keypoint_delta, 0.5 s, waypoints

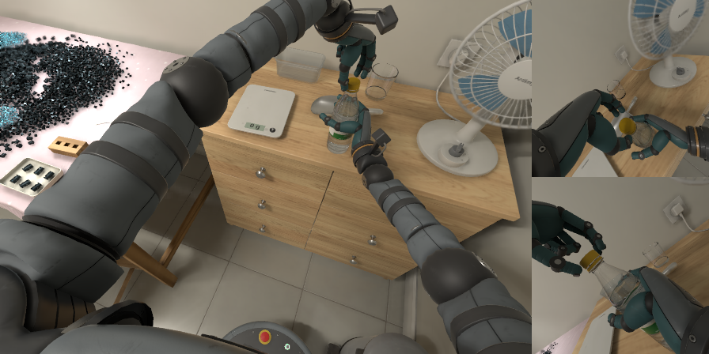R 172 446 519, -71 9 69, 68 -14 72, 53, tips 15 14 124, 21 89 126, 4 77 125, -12 77 121, -28 80 109. L 194 343 501, 13 99 -4, -71 7 -71, 45, tips 15 -16 124, 24 -76 125, 6 -76 125, -10 -40 62, -21 -39 56. Camera 561, 0 83 57, 100 0 0

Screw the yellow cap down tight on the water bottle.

R501499501470507468527495530t501476499i500518498m500528500r500527500l500525493 L490470485489501489511499511t500507500i500492500m500491500r500499503l500500503
